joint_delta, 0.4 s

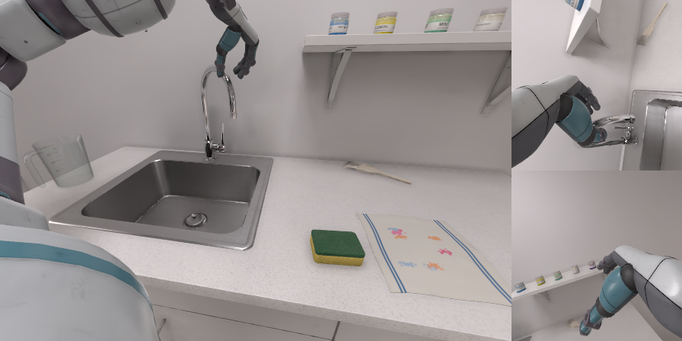R joints 115 28 -19 87 -99 73 -139, 827 -104 637, 6 86 -50, 89 18 41, 119, tips 21 -14 152, 30 130 154, 6 130 155. L joints 59 113 6 107 81 -86 9, 548 654 513, -7 53 -85, -99 -11 1, 45, tips 22 -25 153, 30 -90 155, 6 -90 155. Torso joints 284. Camera 229 75 523, 51 73 -45, 82 -57 0

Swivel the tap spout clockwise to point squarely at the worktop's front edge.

R500501501500501500500500 L530473459510467500504486t500493499i500505500m500503499
